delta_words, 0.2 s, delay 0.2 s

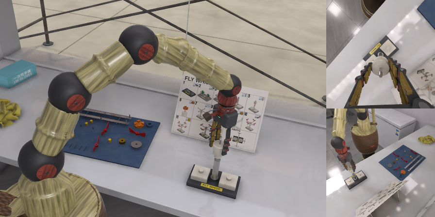R 263 890 1084, 0 100 1, -48 0 88, 52. Base. Camera 1094, 2 55 83, 100 -4 0

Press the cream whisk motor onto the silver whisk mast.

R left 1 down 14 tipaway 0 close 11 B500500500
